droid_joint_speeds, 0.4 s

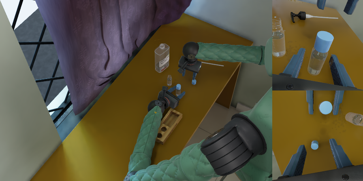R joints 34 35 -54 102 47 -95 113, 692 -157 115, 0 0 -100, 88 47 0, 48. L joints 26 27 -62 85 -69 26 -82, 689 -88 32, 22 -92 -31, -97 -24 0, 50. Torso joints 880. Base. Camera -254 763 1860, 49 -30 -82, -58 -81 -5

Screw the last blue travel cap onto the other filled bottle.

[0.02, 0.15, -0.12, -0.10, 0.08, 0.25, -0.90, 0.56, 0.04, 0.16, 0.06, 0.12, 0.05, 0.08, 0.06, 0.47, 0.000, 0.000, 0.000, 0.000]
